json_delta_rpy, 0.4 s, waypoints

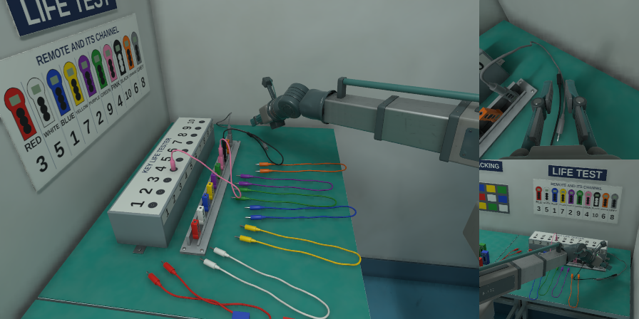R 572 678 82, 64 50 -58, 61 -79 0, 20. Base. Camera -385 571 538, 83 15 -53, 16 -99 -4

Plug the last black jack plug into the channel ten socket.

{"arm": {"position": {"x": 34.6, "y": 27.3, "z": -34.7}, "rotation": {"roll": 0.0, "pitch": 0.0, "yaw": 1.6}}, "base": {"forward": -0.2, "left": 0.0, "turn_left": 0.0}}
